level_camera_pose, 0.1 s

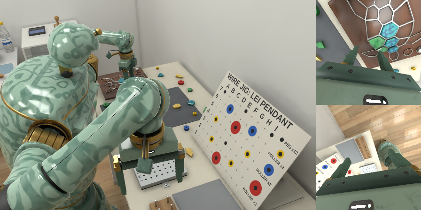R -41 498 445, 0 100 1, -97 1 -23, 110. L -183 748 1347, 2 100 0, 27 -1 96, 58. Base. Camera 812, -3 56 83, 100 5 0
R490625361500600501403501477110 L454687587502600500527499596058 B500500500

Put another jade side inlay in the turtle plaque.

L462687574501600499525500597058
